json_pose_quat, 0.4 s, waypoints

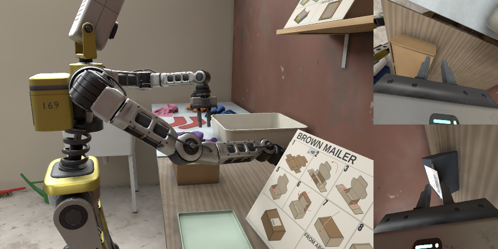R 764 -255 85, 91 -15 -38, -37 6 -93, 25. L 518 170 164, -1 -20 -98, 100 -7 0, 28. Base. Camera 41 -1064 484, 30 93 -23, 95 -31 0
{"right": {"position": [0.764, -0.255, 0.085], "rotation": [0.362, -0.536, 0.633, -0.426], "gripper": 0.025}, "left": {"position": [0.518, 0.170, 0.164], "rotation": [0.070, 0.729, 0.677, -0.074], "gripper": 0.028}, "base": [0.000, 0.000, 0.000]}

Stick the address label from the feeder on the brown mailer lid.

{"right": {"position": [0.764, -0.255, 0.086], "gripper": 0.000}}
